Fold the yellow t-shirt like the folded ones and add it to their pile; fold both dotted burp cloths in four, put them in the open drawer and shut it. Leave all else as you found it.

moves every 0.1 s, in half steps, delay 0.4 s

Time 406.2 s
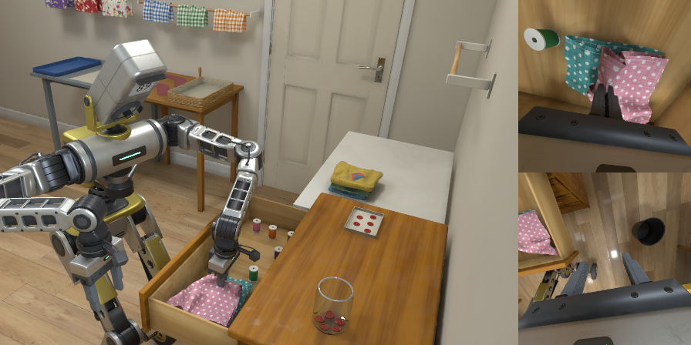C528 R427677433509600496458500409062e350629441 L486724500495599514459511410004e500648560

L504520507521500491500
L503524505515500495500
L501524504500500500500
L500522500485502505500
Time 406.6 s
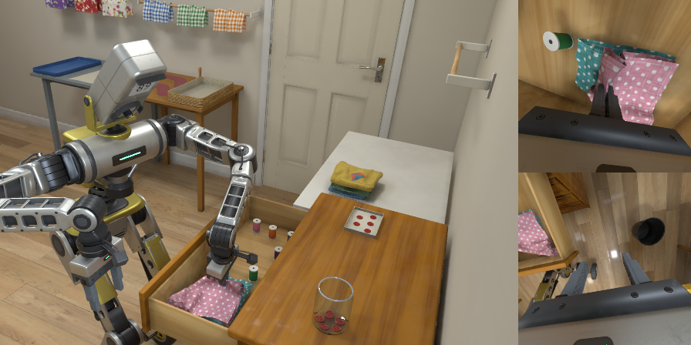C528 R427677433509600496458500409062e350629441 L487726502503595532460530413004e496648553

L500520498477500509500
L500516498476500511500
L498512498476500511500
L500510498478500511500
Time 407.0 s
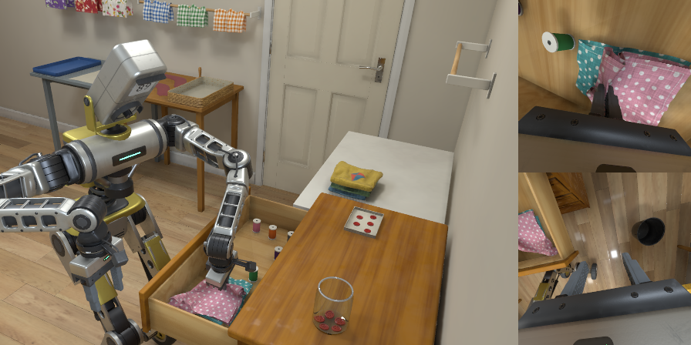C528 R427677433509600496458500409062e350629441 L487730503503595531460530413004e495651552

L500510498481500508500
L500506500483500508500
L500504500487500507500
L500504500491500504500
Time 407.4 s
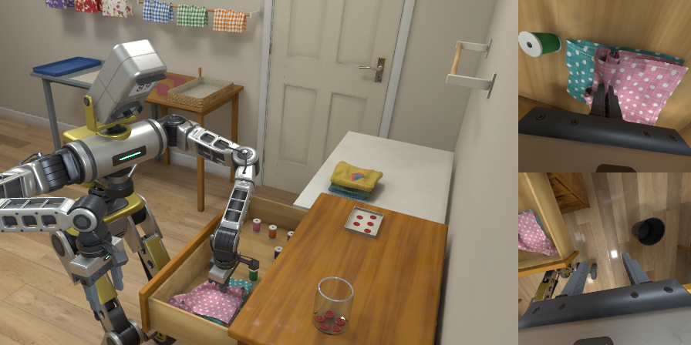C528 R427677433509600496458500409062e350629441 L487733502495599515458512410004e500652560

hold
L500502500498500500500
hold
hold
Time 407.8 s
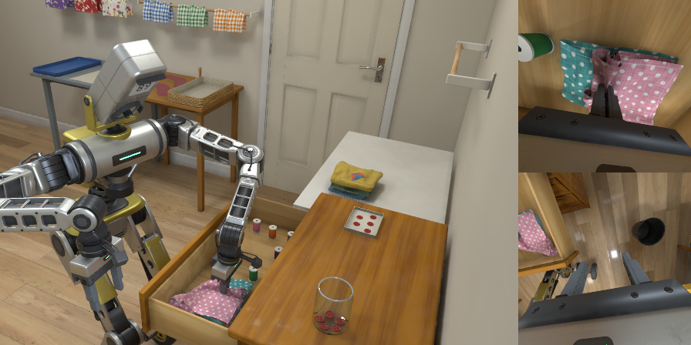C528 R426677433509600496458500409062e350629441 L487734502491599505458500409004e503653566

hold
hold
L500504500
hold
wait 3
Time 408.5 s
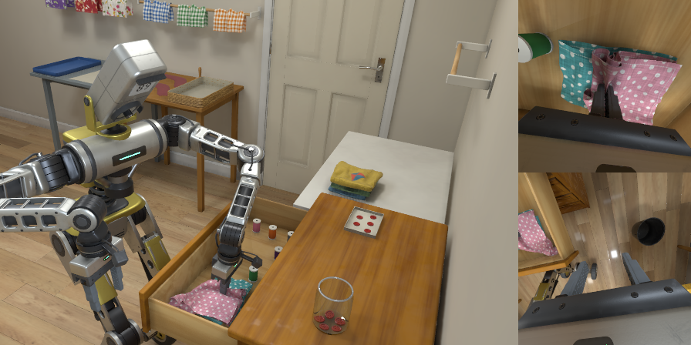C528 R426677433509600496458500409062e350629441 L487734502491599504458500409004e503653566

L498504502
hold
hold
L500502500
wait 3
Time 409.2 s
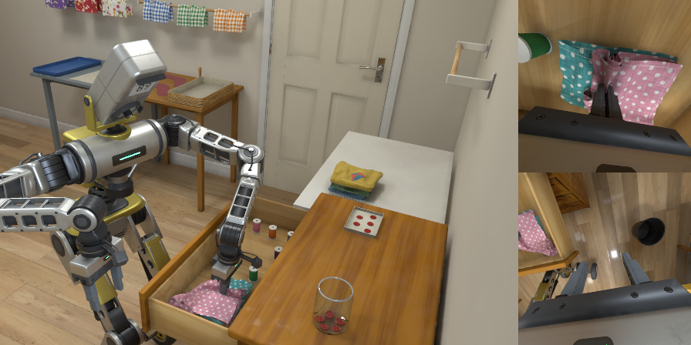C528 R426677433509600496458500409062e350629441 L487734502491599504458500409004e503654566

hold
L500504500
hold
hold
L498504500
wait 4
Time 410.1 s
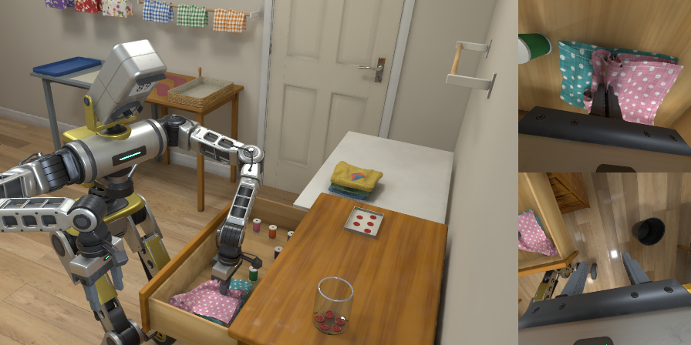C528 R426677433509600496458500409062e350629441 L487735502491600504458500409004e503654566

L502500500
hold
L500502500
hold
L500504500
hold
